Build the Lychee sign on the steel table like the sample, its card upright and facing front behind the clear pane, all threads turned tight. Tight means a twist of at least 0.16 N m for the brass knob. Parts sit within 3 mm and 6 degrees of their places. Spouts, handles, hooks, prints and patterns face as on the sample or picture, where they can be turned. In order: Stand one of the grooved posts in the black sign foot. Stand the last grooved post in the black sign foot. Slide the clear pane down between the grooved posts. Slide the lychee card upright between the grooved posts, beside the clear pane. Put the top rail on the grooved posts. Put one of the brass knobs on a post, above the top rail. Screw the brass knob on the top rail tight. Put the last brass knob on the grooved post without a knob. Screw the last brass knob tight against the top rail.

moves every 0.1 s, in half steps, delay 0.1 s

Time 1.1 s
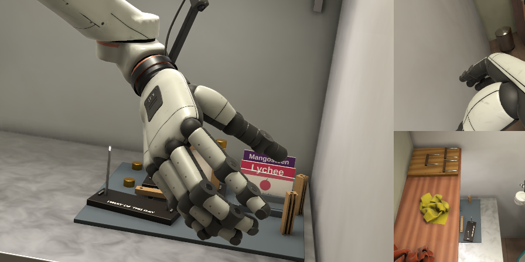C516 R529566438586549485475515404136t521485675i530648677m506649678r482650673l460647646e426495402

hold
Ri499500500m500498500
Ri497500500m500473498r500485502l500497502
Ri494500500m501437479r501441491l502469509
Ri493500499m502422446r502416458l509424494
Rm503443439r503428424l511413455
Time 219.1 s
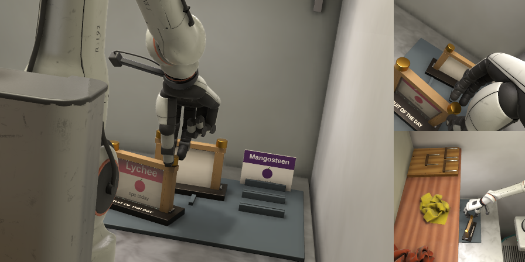C516 R500603567501600504524496597028t522542676i534591678m509591677r486557594l470556584e467486448

R502500499500478500500
R499500498500476500500
R499498498500470500500
R502498499501466502500
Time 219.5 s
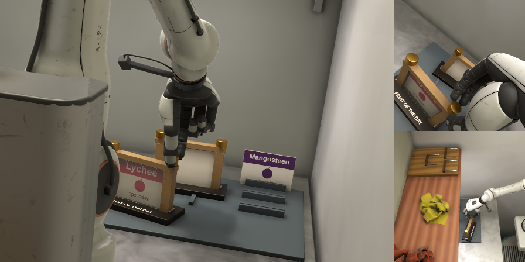C516 R500603567500600503507496600028t522542676i534591678m509591677r486557594l470556584e468487450

R502498499501462502500
R500498500501462502500
R502500499500460500500
R502500499500446500500
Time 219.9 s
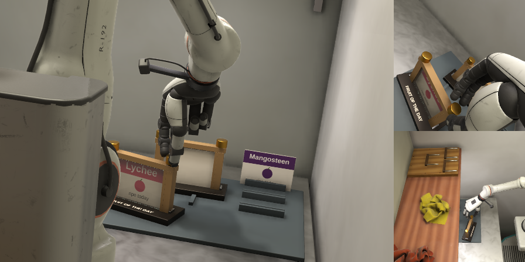C516 R500602567499600504478496597028t522542676i534591678m509591677r486557594l470556584e471487454

R502500499498428501500
R504500500498414501500
R503502501498406501500
R503504501498400501500
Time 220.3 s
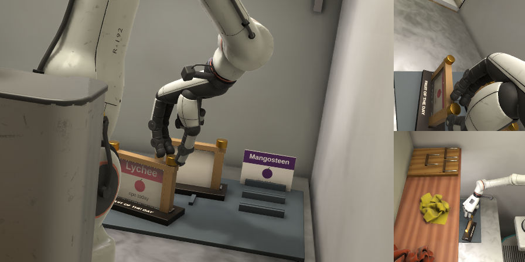C516 R500602568498600504429495570028t522542676i534591678m509591677r486557594l470556584e479490466

R502504499497398502500
R502504499496416500500t500504500i500495500m500496500
R502504499496452500500
R501502497496480500500i500495500m500496500
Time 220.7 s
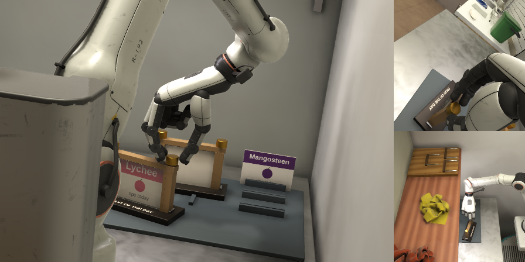C516 R500603568496600502401495511024t522544676i534589678m509589677r486557594l470556584e489498485

Rt500498500i500495500m500496500
R499500498497518499500i500499500m500496501
R500500496498560501500m500496500
R500498493500590500500i500498499m500501500
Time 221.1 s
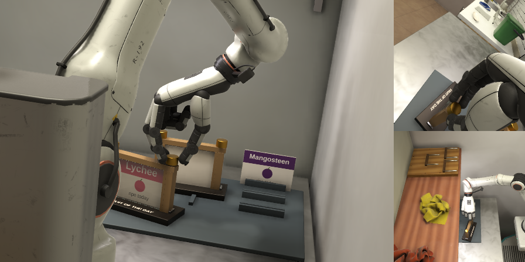C516 R500603568495600500402495518021t521543676i534585678m509585678r486557594l470556584e490500487

R500498493502600499500t500506499i499495499m500499499r500500498l500500499
R500498496502602499500t501511497i499493498m500495497r500500496l500500496
R500498496503598498500t501515496i498492498m499493497r500500496l501500496
R500498496503588498500r500500496l501501496
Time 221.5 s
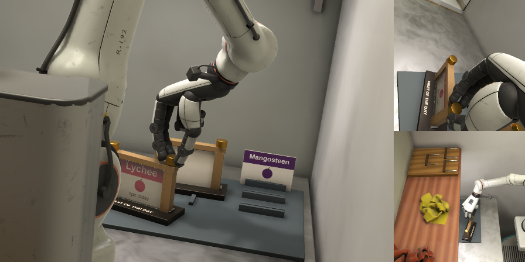C516 R500603568496600502440496580018t522545676i534584678m509585678r486557591l470556582e481491469

R500498496503570498500r500500496l501501496
R500498496502554496500t501512497m500493498r500500496
R501498497502546496500i499492497r500501496l500501497
R501500497501544497500m500493497r500501496l500501497
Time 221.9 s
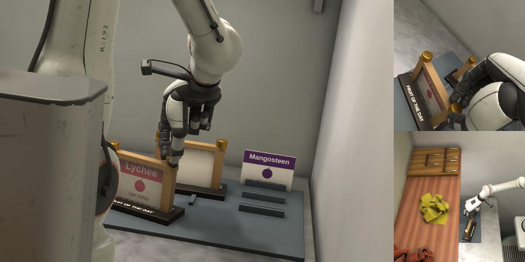C516 R500603568498600504485496599017t522546676i533584678m508585678r486557586l470557578e472487456

R501500497501538497500
R501498497501528497500r499501496l500501497
R500498496501522497500
R501498497499520498500
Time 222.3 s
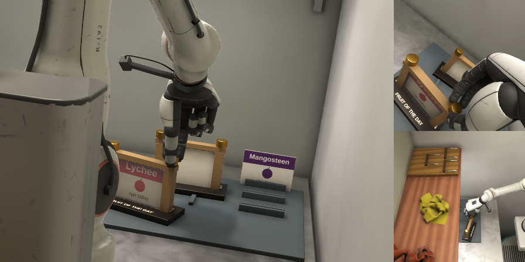C516 R500604568500600504511496599017t522546676i534583678m509585678r486558582l469558574e468487450

R501498497499520498500r500502498l500501499
R501500497500520500500
R501498497502520499500
R501498497499520498500r499502499
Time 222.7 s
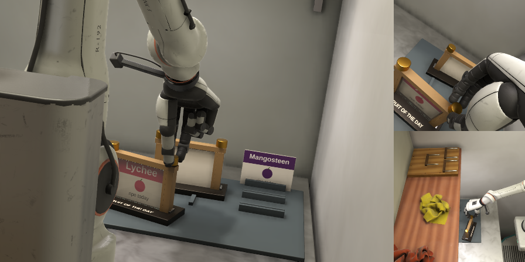C516 R500604567500600504527496596017t522546676i534583678m509585678r486560580l469559573e467486449

R500498496499520498500
R501498497500522500500
R501498497500524500500
R501498497500526500500
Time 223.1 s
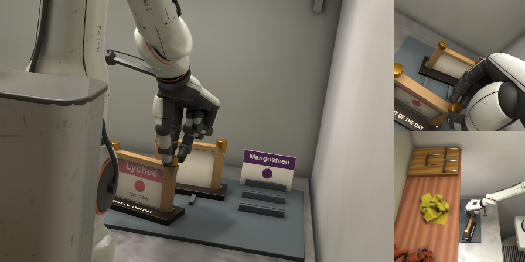C516 R500604567501600504542496591017t522546676i534583678m509585678r485561579l469559573e467486448

R501500497500528500500
R501500497499528498500
R501498497499530498500
R501498497500530500500
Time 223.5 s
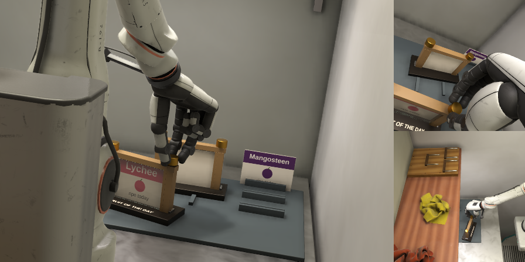C516 R500604568502600503560496580017t522546676i534583678m509585678r485561579l469559573e467486449

R501500497500528500500
R501500497499546498500
R499500498497570499500
R499500498498584501500
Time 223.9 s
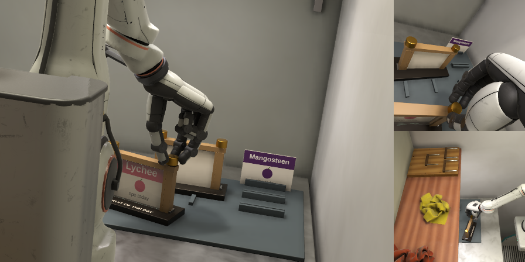C516 R500604567504600503582496557017t522546676i534584678m509585678r485561579l469559573e467487453

R499500498498594501500
R499500498497596499500
R500500500497600499500
R502498499498602501500
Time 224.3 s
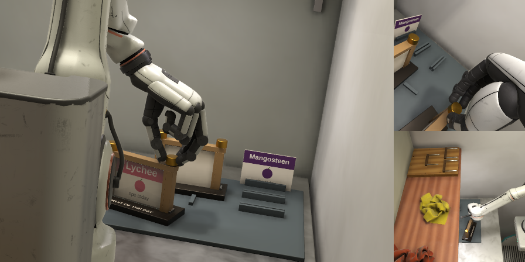C516 R500603568505600500599495488017t522546676i534584678m509585678r485561579l469559573e466490472

R502498499497600502500
R502500499497600502500
R502500499499600503500
R501498497499600503500
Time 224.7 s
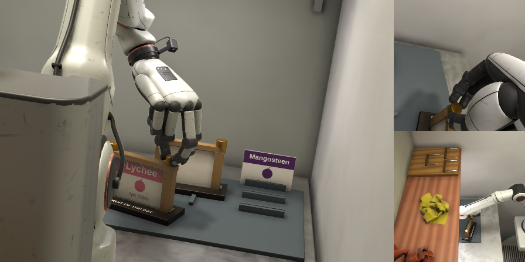C516 R500603568504600497563495422017t522546676i534583678m509585677r485561579l469559573e468500494

R501498497499600503500
R502500499499600503500t499512497m500494498
R502498499502600503500
R501498497502598503500
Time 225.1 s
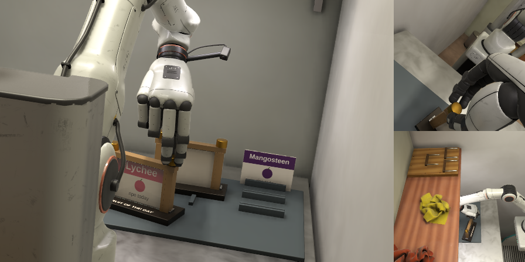C516 R500603568501600495490495401017t521546676i534583678m509585678r485561579l469559573e477511507

R501498497502598503500
R501498497502584503500t500508498i499495498m500496498
R501498497501552502500t500502500i500499500m500499500
R501498497501524502500t500499500i500501500m500501500
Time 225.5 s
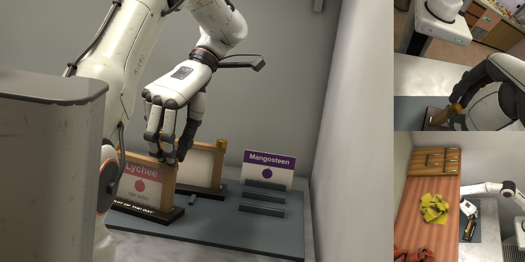C516 R500603568497600496430495428017t521546676i534583678m509585678r485561579l469559573e487512505

R499498498503508501500t500499500i500502500m500502500
R499498498503502501500t500498500i500502500m500502500
R499498498t500498500i500503500m500502500
Rt500497500i500503500m500503500
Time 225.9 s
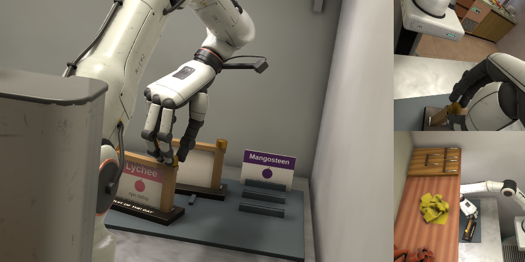C516 R500603568497600496426495433022t521544676i535586678m509587678r485561579l469559573e488511504

Rt500498500
Rt501500500i499503500m500503500r500499502l500500503
Rt500501500r500497509l501497507
R501500497500488500500i499502500r500498506l501498505
R499498498500450500500t500499500r500499504l501497507
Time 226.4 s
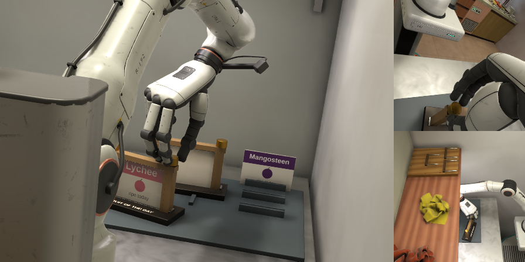C516 R500603568497600497426495433027t522542676i534590678m509591678r485559583l469559575e488511504

R496498498500416500500t500499500r501498505l501499505
R495496499499402498500l501498504
R496496498499398498500r500498504l501500503
R497496499499400498500r500500503
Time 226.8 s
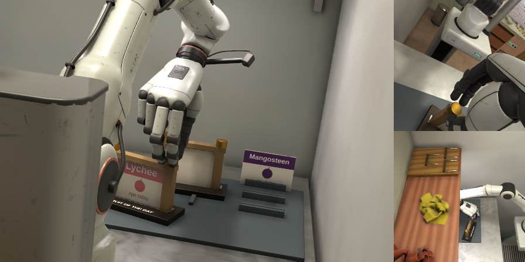C516 R500603568498600496471496404029t521541676i533591678m509592678r486556590l469556583e482512507

R499498498498398497500
R498498497498396497500r500501502
R498498497501400497500
R498498497501398497500
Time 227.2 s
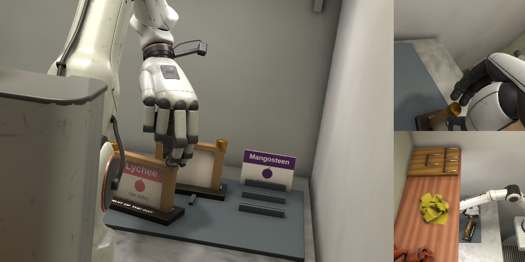C516 R500603568501600496546496411029t521541676i533591678m509592678r486556593l470556584e471505501

R498496497501398497500
R500496496501398497500
R500496496501398497500
R499498494502400499500
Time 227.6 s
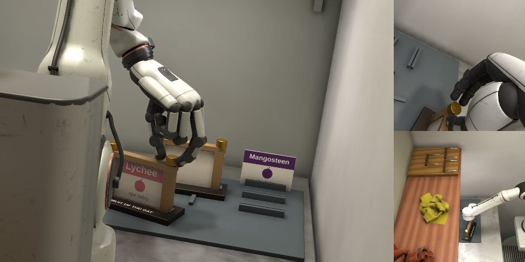C516 R500603568504600498595496468029t521541676i533591678m509592678r486557594l470556584e466494482

R500498496502402499500
R501498495503406501500
R500496496503412501500
R500496496503428501500
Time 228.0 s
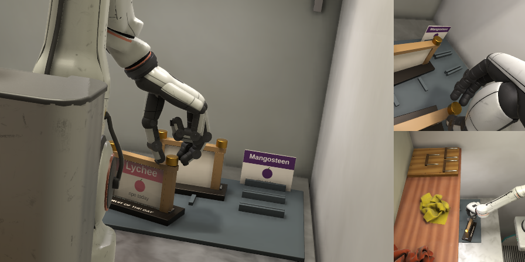C516 R500604567504600500591496541029t521541676i533591678m509592678r486557594l470556584e467488460

R501496497503448501500
R501498497503462501500
R501498497503464501500
R501498497503464501500
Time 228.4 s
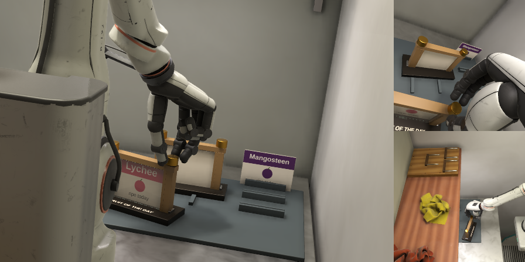C516 R500603567503600502565497576029t521541676i533591678m509592678r486557594l470556584e467487450

R503498498501466502500
R503498498501472502500
R502496499503478501500
R502498499502480499500
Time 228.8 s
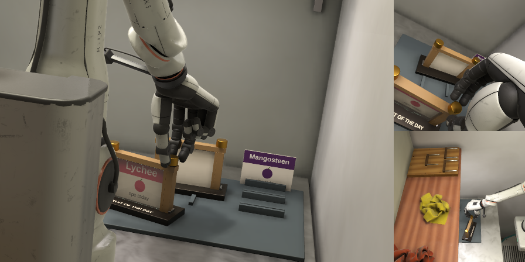C516 R500603567502600503544497590029t521541676i533591678m509592678r486557594l470556584e467486448

R502500499500480500500
R502500499500480500500
R502498499501480502500
R501498497501478502500
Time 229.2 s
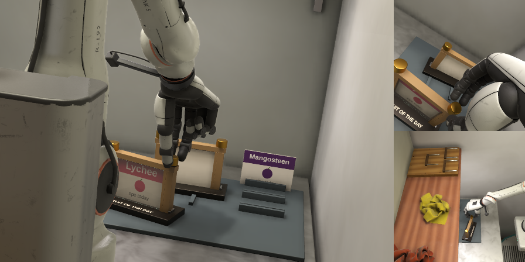C516 R500603567502600504530496595029t521541676i533591678m509592678r486557594l470556584e467486448

R501498497500478500500
R500500500500480500500
R500500500500478500500
R502500499500470500500
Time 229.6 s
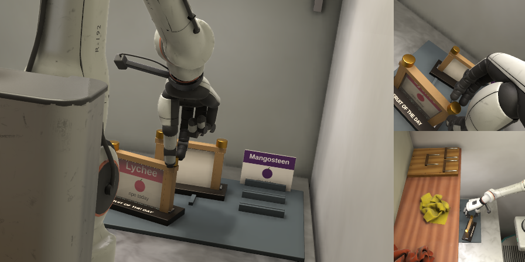C516 R500603567501600504514496599029t521541676i533591678m509592678r486557594l470556584e468486449

R502498499501464502500
R502498499501462502500
R500498500500462500500
R500498500500460500500
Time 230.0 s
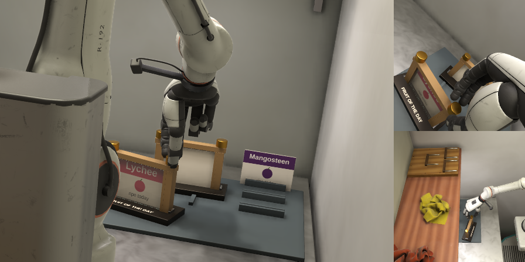C516 R500603567499600504488496599029t521541676i533591678m509592678r486557594l470556584e470487453

R502500499498444501500
R502500499498426501500
R504502500498414501500
R503504498498404501500
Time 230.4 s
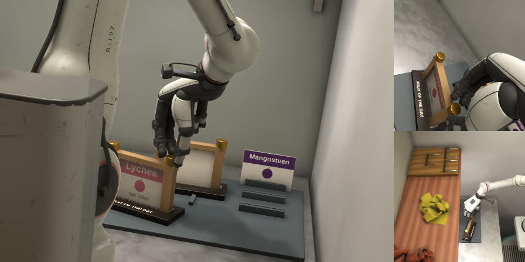C516 R500603568498600504448496585029t521541676i533591678m509592678r486557594l470556584e476488463

R502504499497400502500
R503504501497400502500
R503504501497418502500t500504500i500496500m500494500
R502502499496454500500
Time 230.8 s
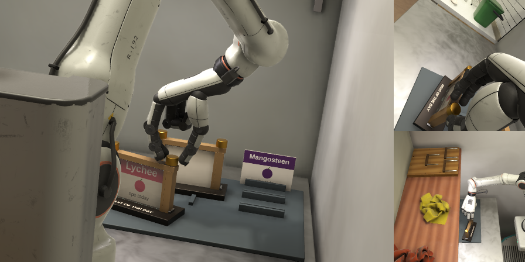C516 R500603568496600503404495527029t521541676i533591678m509592678r486557594l470556584e488497482

R500500496496482500500t500504500i500495500
R500500496t500504500i500495500m500494499
R501500497497524499500t500499500i500495500m500494500
R500500496499564498500t500502499i500499499m500498499
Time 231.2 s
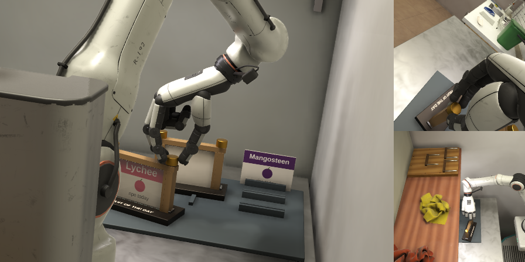C516 R500603568495600501400495506020t521545677i534586678m509585678r486557594l470556584e490500488

R499500494500592500500t501508498i499497499m500497498r500501497l500500498
R500500493502604499500t502515496i499496498m500496497r500500496l501500496
R499500494502602499500t502516496i499495498m500494497r500500496
R499500494503596498500i499493498m499493497r500500496l501501496
